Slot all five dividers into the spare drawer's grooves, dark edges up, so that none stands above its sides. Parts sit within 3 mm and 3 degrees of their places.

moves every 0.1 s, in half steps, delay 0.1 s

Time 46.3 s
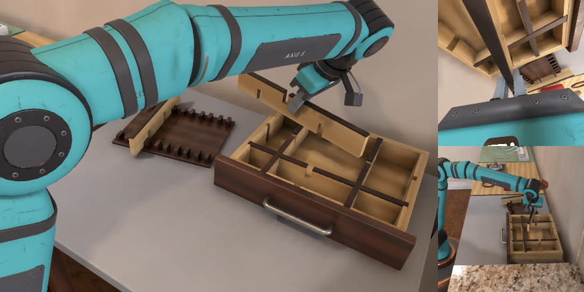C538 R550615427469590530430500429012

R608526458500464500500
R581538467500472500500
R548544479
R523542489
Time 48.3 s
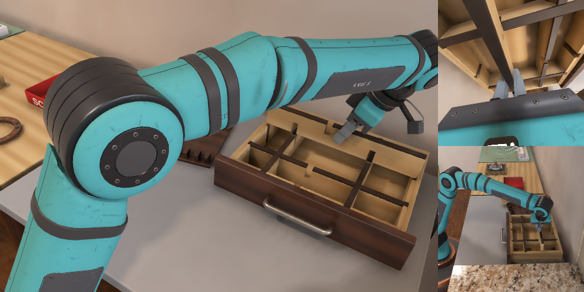C538 R568627419464590523446500416012

R498500499
R499504497
R499508497
R499508497
R496508498
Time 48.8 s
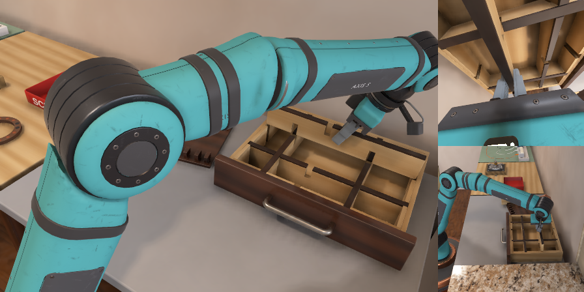C538 R568628419464590523446500416012

R496508498
hold
R498502499
hold
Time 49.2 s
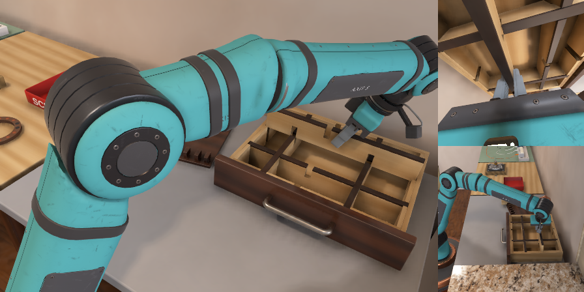C538 R568630419464590523447500415012

hold
hold
R498506499
R496514498
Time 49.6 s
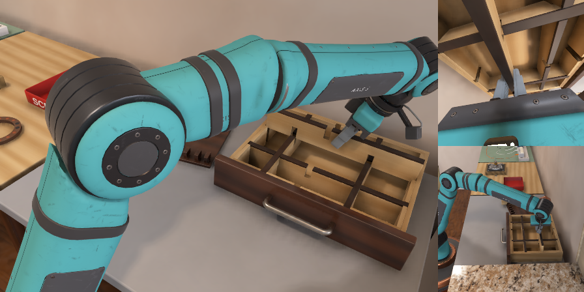C538 R568630419464590523446500416012

R496524498
R496530498
R498534499
R498536499
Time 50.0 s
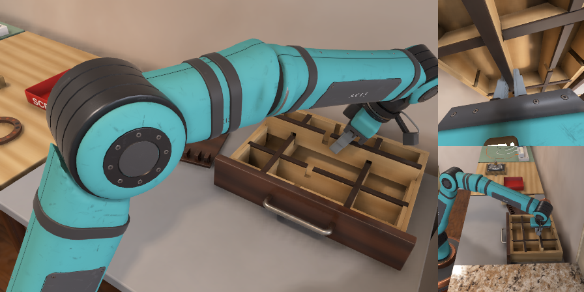C538 R568636419464590523447500416012

R498532499
R498528499
R498522499
R498516499
